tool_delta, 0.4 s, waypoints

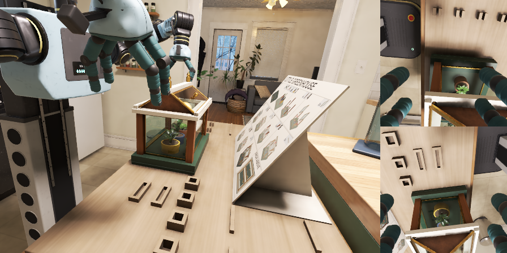R -99 45 347, 3 94 34, -95 -8 30, 99, tips 19 -58 132, 19 56 132, -19 57 131, -19 -56 131. L -43 71 813, -3 98 -17, 99 0 -14, 70, tips 19 43 131, 19 -43 131, -19 -43 131, -19 43 131. Base. Camera 295, 2 30 95, 100 -7 0

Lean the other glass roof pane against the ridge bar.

R545518488509503498513t500493499i500509499m500509499r500491499 L500500500500500500501t500500500i500500500m500500500r500500500 B500500500
